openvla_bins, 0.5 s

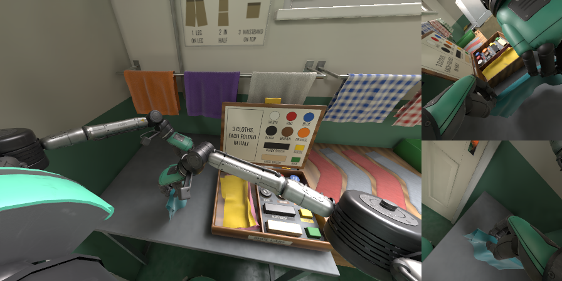R -128 188 492, 1 78 62, -99 -10 13, 0, tips 16 43 122, 22 57 125, 4 57 124, -13 53 122, -28 54 109. L -108 91 616, 4 79 61, -98 -7 16, 0, tips 17 -49 120, 22 -61 126, 4 -55 124, -12 -52 121, -28 -55 109. Base. Head 26 35. Camera 593, -2 -79 -62

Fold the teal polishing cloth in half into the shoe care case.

147 126 131 128 128 128 0 128 128 128 128 128 128 128 128 128 128 128 128 128 128 128 146 126 130 128 128 128 0 128 128 128 128 128 128 128 128 128 128 128 128 128 128 128 128 128 128 128 128
